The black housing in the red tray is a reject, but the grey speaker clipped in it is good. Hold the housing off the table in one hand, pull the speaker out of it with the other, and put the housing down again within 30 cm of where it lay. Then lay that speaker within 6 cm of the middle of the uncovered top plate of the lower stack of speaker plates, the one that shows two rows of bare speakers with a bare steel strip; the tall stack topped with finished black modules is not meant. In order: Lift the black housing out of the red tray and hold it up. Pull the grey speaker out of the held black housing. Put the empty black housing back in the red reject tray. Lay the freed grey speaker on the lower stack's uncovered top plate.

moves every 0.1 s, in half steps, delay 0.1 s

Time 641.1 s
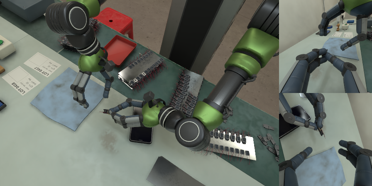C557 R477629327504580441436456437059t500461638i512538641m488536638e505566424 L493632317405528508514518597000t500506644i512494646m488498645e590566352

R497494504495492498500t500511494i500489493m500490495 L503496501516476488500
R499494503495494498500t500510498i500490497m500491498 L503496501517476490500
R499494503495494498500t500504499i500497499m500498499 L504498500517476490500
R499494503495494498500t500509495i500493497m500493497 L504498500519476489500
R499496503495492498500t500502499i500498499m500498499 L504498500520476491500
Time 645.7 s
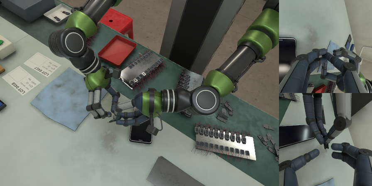C557 R490634314536558427455442432027t500477630i512521630m488521630e500566416 L496631313428570497430429505000t500506644i512494646m488498645e604565367

R513508481
R511510486
R506506490
hold
hold
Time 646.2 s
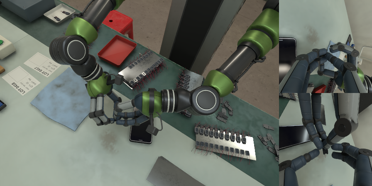C557 R492636311537559428457442431027t500477630i512521630m488521630e499566413 L496631313428570497430429505000t500506644i512494646m488498645e604565367

hold
hold
Rt500492500i500509501m500509500
Rt500491500
Rt500493500i500507500
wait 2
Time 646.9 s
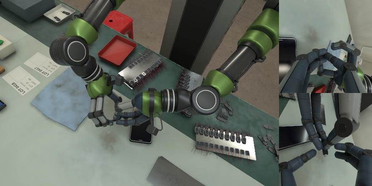C557 R492636311537559428457442431044t500469630i512530630m488530631e499566413 L496631313428570497430429505000t500506644i512494646m488498645e604565367

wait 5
R501498502499498503500
R501498502498496505500
R501500502497494508500
R501500502495492509500
R502500504495492509500
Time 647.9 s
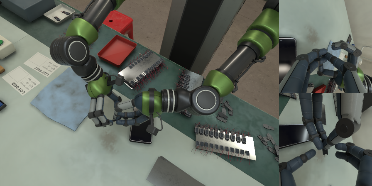C557 R492636311537559428460440430044t500469630i512530630m488530631e499566413 L496631313428570497430429505000t500506644i512494646m488498645e604565367

R502500504494492510500
R502500504494492510500
R501500502494492510500
R500500500495494509500
R500500500495494509500
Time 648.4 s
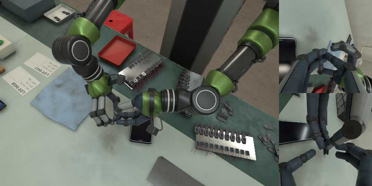C557 R492636311537558428468435431044t500469630i512530630m488530631e500566414 L496631313428570497430429505000t500506644i512494646m488498645e604565367

R501500502496492511500
R501500502496492511500
R501500502496492511500
R502500504495492509500
R502500504494492510500
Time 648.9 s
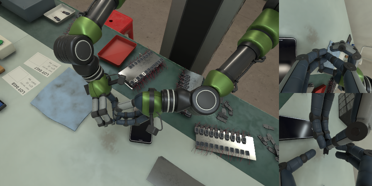C557 R492637311537559428476431431044t500469630i512530630m488530631e500566415 L496631313428570497430429505000t500506644i512494646m488498645e604565367

R502500504494492510500
R501500502495492509500
R501500502495494509500
R501500502495494509500
R501500502495494509500
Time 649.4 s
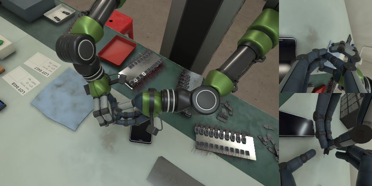C557 R492637311537559428484428433044t500469630i512530630m488530631e501566416 L496631313428570497430429505000t500506644i512494646m488498645e604565367

hold
hold
hold
R499498503
hold
hold
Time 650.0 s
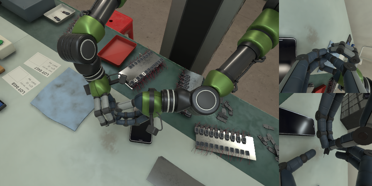C557 R492637311537559428487426433044t500469630i512530630m488530631e501566416 L496631313428570497430429505000t500506644i512494646m488498645e604565367

R499498503
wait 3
Rt500505500i500496500m500496500
Ri500495500m500495500
Rt500505500i500495500m500495500
Rt500505500i500495500m500495500
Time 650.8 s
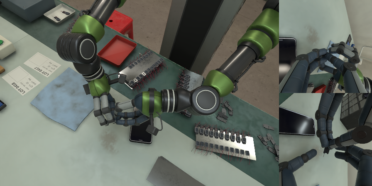C557 R492637312537559428487426434037t500473630i512527631m488527630e501566416 L496631313428570497430429505000t500506644i512494646m488498645e604565367

Rt500505500i500495500m500495500
Rt500505500i500495500m500495500
Rt500505500i500494500m500495500
Rt500505500m500495500 Lt500493497i500511494
Rt500505500i500494499m500495500 Lt500492497i500513494m500506497
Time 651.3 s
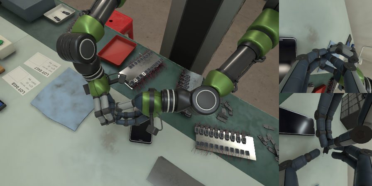C557 R491637311537559428487426433024t500480630i512523632m488519630e501566416 L496631313428570497430429505000t500506644i512494646m488498645e604565367

Rt500505500i500493499m500495500 Lt500491496i500514493m500507496
Rt500505500m500495500
Rt500505500i500493499m500495500
Rt500505500i500493498m500495500
Rt500500499i500492498m500495500
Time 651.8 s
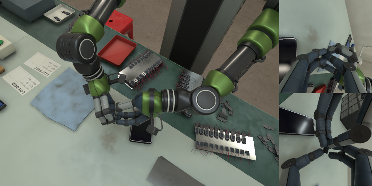C557 R491637311537559428487427433012t500488630i512521633m488512630e501566416 L496631313428570497430429505000t500505644i512494645m488499644e604565367

Rm500495500
Rm500501500
Ri500492498m500502500
hold
Ri500492498
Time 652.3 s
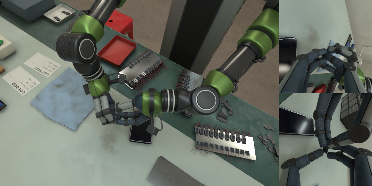C557 R491636311537558428487427434011t500487629i512520633m488511631e501566416 L496631313429570497430429505000t500505644i512494646m488499644e604565367

Rt500500501i500492498
Ri500491498
Rt500501499i500496497m500498499
Rt500504497i500494496m500496498
Rt500505496i500493495m500495497 L500496500
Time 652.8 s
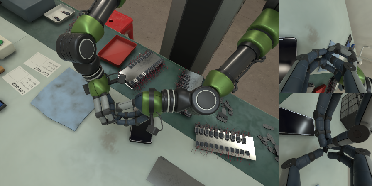C557 R491636311537558428487426434010t500487629i512519633m488510631e501566416 L497631313429570497430429505000t500505644i512494646m488499644e604565367

Rt500502499i500493496m500498499
Rm500498499
Rt500503499m500497499
Ri500493497
Rm500496498
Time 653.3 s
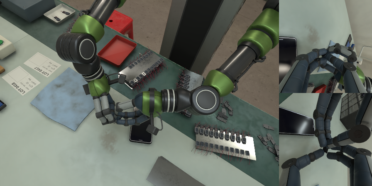C557 R491637311537559428487427433008t500489628i512518632m488509630e501566416 L497631313429570497430429505000t500505644i512494646m488499644e604565367

hold
hold
Rt500504498
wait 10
Rt500502499i500496499m500498499
Rt500499500i500499500m500499500
Rt500498500i500501500m500502500
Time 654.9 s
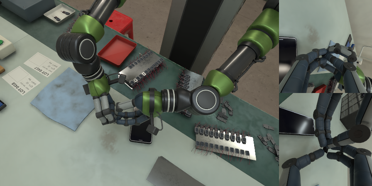C557 R491637311537559428487427433008t500489628i512519633m488510630e501566416 L497631313429570497430429505000t500505644i512494646m488499644e604565367

Rt500497500i500503499m500503500
Rt500496500i500503499m500505500
Rt500491500i500506498m500511500
Rt500484501i500514500m500518500
Rt500486501i500514500
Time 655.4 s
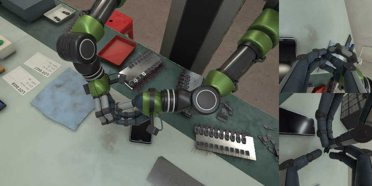C557 R492637312537559428487427433029t500478629i512528632m488521630e501566416 L496631313428570497430429505000t500506644i512495645m488499644e604565367

Ri500508500
Ri500498498
Ri500494498
Ri500495499
hold
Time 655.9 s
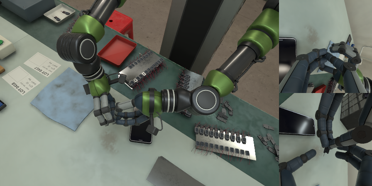C557 R492637312537559428487426433044t500470629i512531631m488530630e501566416 L496631313428570497430429505000t500506644i512495645m488499644e604565367

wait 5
R494502505
R485502510
R477504513
R477504513
R482502509
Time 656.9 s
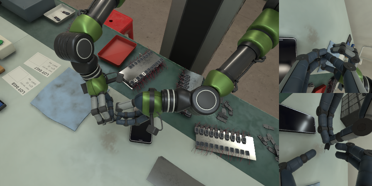C557 R489637313537558428487426434043t500470629i512530631m488530630e501566416 L496631313428570497430429505000t500506644i512495645m488499644e604565367

hold
hold
hold
hold
R491496509
R479492517
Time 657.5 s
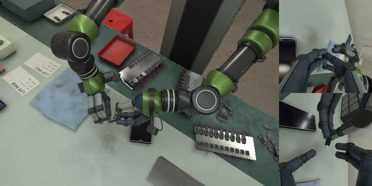C557 R487638314537559428487426433043t500470629i512530631m488530630e500566416 L496631313428570497430429505000t500506644i512495645m488499644e604565367

R463486529
R453480536
R453480536
R459482530
R475490521
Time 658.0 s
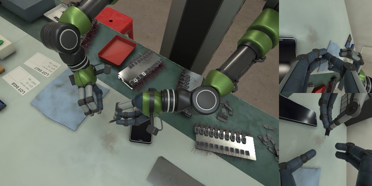C557 R479634319537558428487426434043t500470629i512530631m488530630e501566418 L496631313428570497430429505000t500506644i512495645m488499644e604565367

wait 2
R499498503
R501498502
hold
Rt500499501
Rt500493506i500505505m500505505
Rt500480514i500518514m500519514
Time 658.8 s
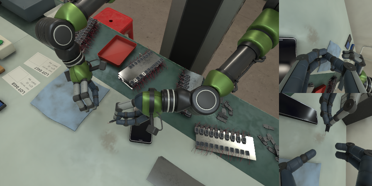C557 R477634321537559428487426433045t500469630i512531631m488530631e501566418 L496631313428570497430429505000t500506644i512495645m488499644e604565367

Rt500466516i500533516m500534516
Rt500467510i500536510m500536510
Rt500480503i500523502m500523502
Rt500489499i500510499m500510499
hold
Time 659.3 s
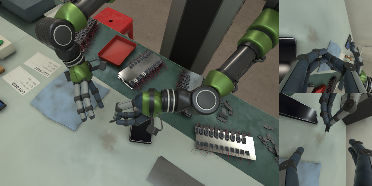C557 R477634321537559428487426433126t500429647i512572647m488572647e501566418 L496631313428570497430429505000t500506644i512495645m488499644e604565367

hold
R497498504497496504500t500504500i500496500m500496500 L501500502486504498500
R496498506494492505500t500512500i500488500m500488500 L500500504471508496500
R493496508490488507500i500489500m500488500 L500498504458512496500
R494496510488488508500t500510499i500490499m500489499 L501498506454514495500
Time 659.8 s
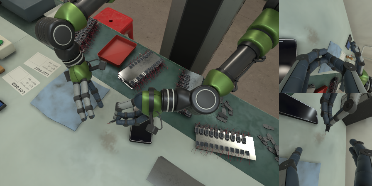C557 R477634321538558428490425435114t500434646i512565647m488565647e502566418 L496631313429570493429430513000t500506644i512495645m488499644e605565367

R494496510488488508500t500510499i500490499m500489499 L500498504452514496500
R494496510488488508500t500511500i500489500m500489500 L501500506454514495500
R493496508490488507500t500512500i500488500m500487500 L501502506454516495500
R493496508490488507500t500512500i500487500m500487500 L500500504454516495500
R493496508491488509500t500512500i500488500m500488500 L500500504452518496500
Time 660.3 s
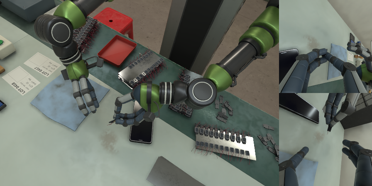C557 R475633322542554427499420440080t500450646i512548647m488547646e502566419 L496631313430568477430441541000t500506644i512495645m488499644e607564368

R494496510489488510500t500512500i500488500m500488500 L500500504453518498500
R495496509489488510500t500512500i500488500m500488500 L500500504453518498500
R495496509489486510500t500512500i500488500m500488500 L500502504455518499500
R495496509491486509500t500504500i500497500m500497500 L500502504455518499500
R494496507491486509500t500513497i500490498m500490498 L500502504455518499500
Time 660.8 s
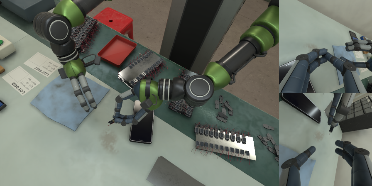C557 R474632324545552427509416446044t500468646i512530647m488529647e503566420 L496631313428560465435460565000t500506644i512495645m488499644e608564368

R497496508491488509500t500503500i500498500m500498500 L500500504455520499500
R497496508489488510500t500513497i500490498m500490498 L500500504455520499500
R497496508489488510500t500498501i500500501m500501501 L502502504458522500500
R496496506491488509500 L502502504458522500500
R498498505491488509500 L502502504458522500500
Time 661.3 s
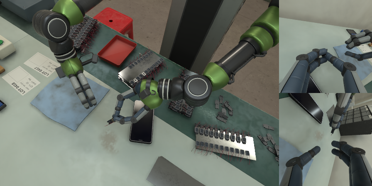C557 R473632325548549428518414453030t500477644i512524646m488524646e503566420 L496632314423549459445482582000t500506644i512495645m488499644e608564368

R498498505491488509500 L499500503457522503500
R501498506492488511500 L501502502457522503500
R501496506492486511500 L501502502459524502500
R501496506492486511500 L502502504459524502500
R500496504492488511500 L501502502460524504500
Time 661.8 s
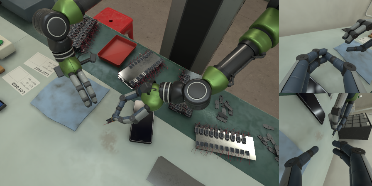C557 R473632326551549429528413460036t500473645i512526647m488526647e504566421 L495632314416536459459507591000t500506644i512495645m488499644e606565367

R502498504492488511500 L501502502460526504500
R504498503492488511500 L501502502461526503500
R504498503492486511500 L501502502461526503500
R504498505492488511500 L501500502462526505500
R504498505492488511500 L501502502462528505500
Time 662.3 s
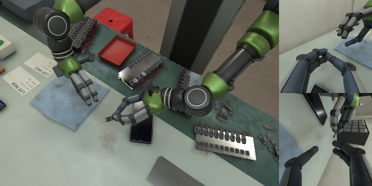C557 R473631327554548431537413468036t500473645i512526647m488526647e505566422 L495632314409524466474532591000t500506644i512495645m488499644e603565366

R504498505492488511500 L500502500463528506500
R506498504492486511500 L500502500463528506500
R508498503492486511500 L500500500465528506500
R508498503492488511500 L500500500465530506500
R508498503492488511500 L500500500465530506500
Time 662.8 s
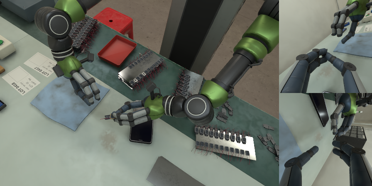C557 R474631327557548433546414476036t500473645i512526647m488526647e505566423 L495632315403513479489553584000t500506644i512495645m488499644e599566362

R508498503493488512500 L500500500466530507500
R507498501493488512500 L502502499468530507500
R510498502493488512500 L500500500469530508500
R509500500493488512500 L500502500469532508500
R510500502493488512500 L500500500469532508500
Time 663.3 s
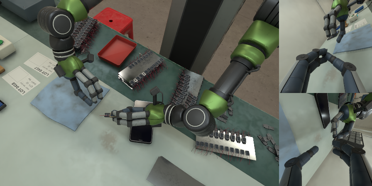C557 R475631327558550436554417485036t500473645i512526647m488526647e506566424 L495632315400506498502571571000t500506644i512495645m488499644e594566357

R510500502493488512500 L500500500469532508500
R512498501494488512500 L499500498471532509500
R512498501494486512500 L499500498471534509500
R512498501494488512500 L497500499472534511500
R512500501493488512500 L497500499474534510500
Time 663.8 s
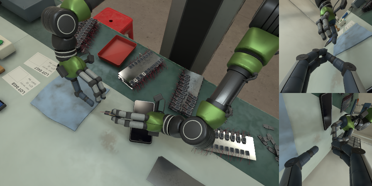C557 R477631327560552439561421493036t500473645i512526647m488526647e507566425 L494632315402501519511584553000t500506644i512495645m488499644e588566350

R512500501493488512500 L497500499474534510500
R512500501493488514500 L499498498474534510500
R513498498495488513500 L499498498474536510500
R513498500495488513500 L500500500477534511500
L498500501484524508500
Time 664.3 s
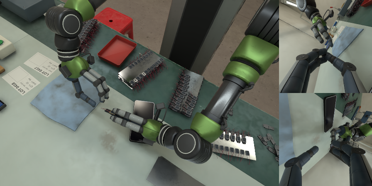C557 R479631327560554441568427502036t500473645i512526647m488526647e508566427 L494633315409500541515593534000t500506644i512495645m488499644e582564341

L501500502491514504500
hold
hold
L501498502
hold
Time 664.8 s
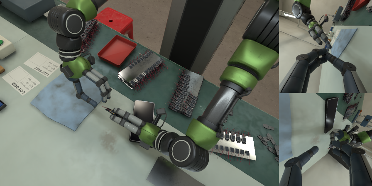C557 R480631327560556442570429505036t500473645i512526647m488526647e508565428 L494633315413500549515595527000t500506644i512495645m488499644e580564339

hold
hold
L500500500
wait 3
R499500498496500502500t500504500i500496500m500496500
R498502496492500502500t500505500i500495500m500495500
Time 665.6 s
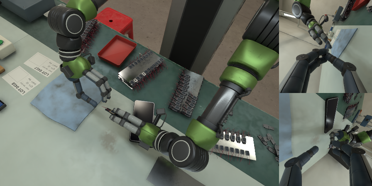C557 R480631327560555442570429505036t500473645i512526647m488526647e508565428 L494633315413500549515595527000t500506644i512495645m488499644e580563338

R497504493489500501500i500495500m500495500
R497504493487500502500t500505500i500495500m500495500
R495504494487500502500t500505500i500495500m500495500
R495504494489498501500i500495500m500495500
R496502497492500502500t500505500i500495500m500495500
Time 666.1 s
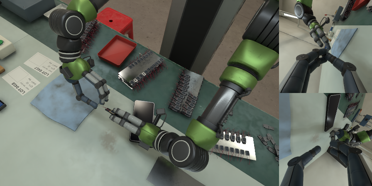C557 R479632326560552439571430510020t500481645i512518647m488518647e508565427 L494633315413500549515595527000t500506644i512495645m488499644e580563338

Rt500504500i500495500m500495500
Rt500505500i500495500m500495500
Rt500505500i500496500m500495500
Rt500506498i500494498m500495498
Rt500502500i500498500m500498500
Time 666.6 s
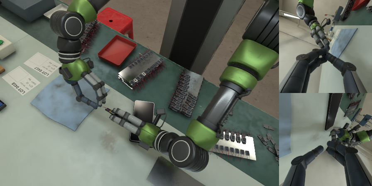C557 R479632325559550437571431512006t500488645i512511647m488511647e509565427 L494633315413500549515595527000t500506644i512495645m488499644e580563338

Rt500507497i500494498m500494498
Rt500498501i500501501m500501501
Rt500498502
Rt500497502
hold
hold
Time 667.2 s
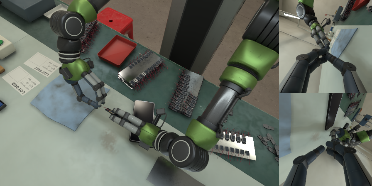C557 R479632325559550437571431512004t500489646i512510647m488510647e509565427 L494633315413500549515595527000t500506644i512495645m488499644e580563338

R505498497
R511498495
R515498490
R517498490
R517498490
R518496491
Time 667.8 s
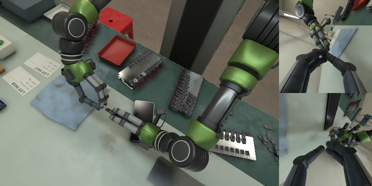C557 R481632323559550437571431512004t500489646i512510647m488510647e508565428 L494633315413500549515595527000t500506644i512495645m488499644e580563338

R518496491
R516496492
R513498494
hold
hold
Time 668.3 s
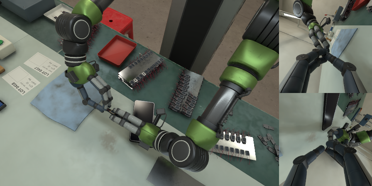C557 R484632322559550437571431512004t500489646i512510647m488510647e508565428 L494633315413500549515595527000t500506644i512495645m488499644e580563338

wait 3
R501498502501500502500
R501498502502502504500
R501498502503502505500
R503498501503502505500
R503498501503502505500
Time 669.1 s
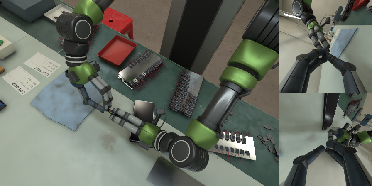C557 R484632322558552437572432511004t500489646i512510647m488510647e508565429 L494633315413500549515595527000t500506644i512495645m488499644e580563338

R502498499503502505500
R501498502503502505500
R501498502503504505500m500499500
R501498502503504505500
R501498502503504505500
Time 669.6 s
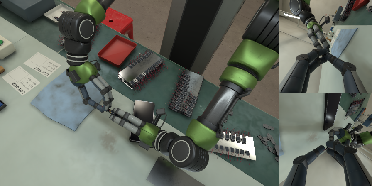C557 R484632322555555437575434508004t500489646i512510647m488511647e508565430 L494633315413500549515595527000t500506644i512495645m488499644e580563338

R501498502503502505500
R501498502503502505500
R503498501503502505500m500498499
R503498501503502505500t500500499
R503498501501502506500
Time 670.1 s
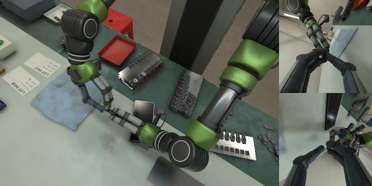C557 R484631322552558437577437506005t500489646i512510647m488511647e509565431 L494633315413500549515595527000t500506644i512495645m488499644e580563338

R501500502501502506500m500498499
R501500502503504505500
R501500502503504507500
Rm500497499
R501498502503502505500t500502500
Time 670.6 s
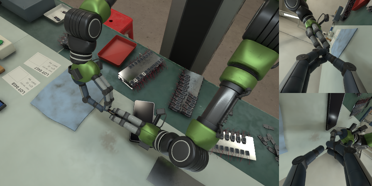C557 R484632322548561437580440503006t500488645i512510647m488511647e509565432 L494633315413500549515595527000t500506644i512495645m488499644e580563338

R500498500503502505500m500496499 L501498502
R500498500503502505500
R502498499503504505500
R503498501503504505500
R503498501503504507500t500503499m500495498
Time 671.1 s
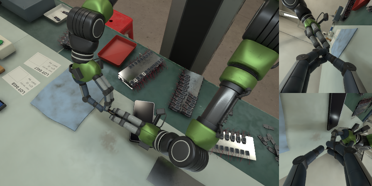C557 R484631322545564438582443501006t500488646i512510647m488511647e508565433 L494633315413500549515595527000t500506644i512495645m488499644e580563338

hold
R501500502503502505500m500494498
R501500502503502505500
R501500502503502507500
R501500502503504507500
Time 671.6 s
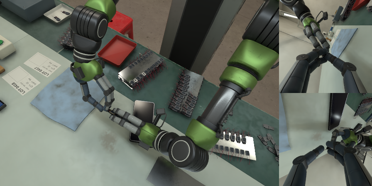C557 R484631322542566438584446499005t500488646i512510647m488512647e508565434 L494633315413500549515595528000t500506644i512495645m488499644e580563338

Rt500503499m500493498
L501498502
R502500499m500492498
Rt500504498
Rm500491497
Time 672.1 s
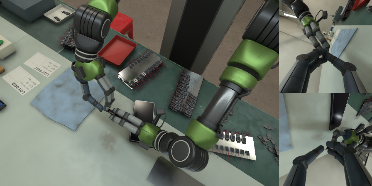C557 R484631322539568438585448497006t500488646i512510647m488512647e508565434 L494633315413500549515595528000t500506644i512495645m488500644e580563338

hold
hold
R503500501505504506500t500505498m500491497
R503500501509508514500
R503500501512512516500
